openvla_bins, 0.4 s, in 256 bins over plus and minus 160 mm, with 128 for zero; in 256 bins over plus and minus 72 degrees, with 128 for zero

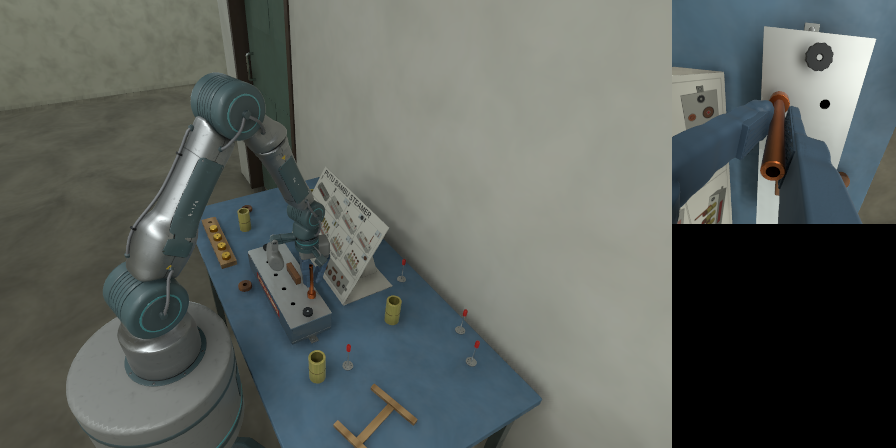R -79 167 1226, -1 81 59, -96 17 -24, 12. Base. Camera 1009, 1 -80 -60

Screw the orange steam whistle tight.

129 125 131 127 196 178 0 128 128 128
